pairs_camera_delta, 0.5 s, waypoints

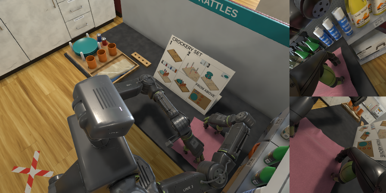R 367 181 1008, 4 61 79, -74 -52 43, 42, tips 15 18 125, 23 75 126, 6 75 125, -10 40 66, -22 39 60. L 235 302 925, 5 61 79, -75 -50 44, 42, tips 15 -18 125, 24 -75 126, 6 -76 125, -10 -40 66, -21 -39 60. Base. Camera 1753, 0 -57 -82

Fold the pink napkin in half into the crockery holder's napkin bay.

R: position x=-1 y=+3 z=+4 grip=+1 thumb thumb_x=+0 thumb_y=+0 thumb_z=+0 index index_x=+0 index_y=+0 index_z=+0 middle middle_x=+0 middle_y=+0 middle_z=+0 ring ring_x=+0 ring_y=+0 ring_z=+1 little little_x=+0 little_y=+0 little_z=+0 | L: position x=+0 y=+3 z=+5 grip=-1 thumb thumb_x=+0 thumb_y=+0 thumb_z=+0 index index_x=+0 index_y=-1 index_z=+0 middle middle_x=+0 middle_y=+0 middle_z=+0 ring ring_x=-1 ring_y=+0 ring_z=+0 little little_x=+0 little_y=+0 little_z=+0 | base forward=+0 left=+0 turn_left=+0.0
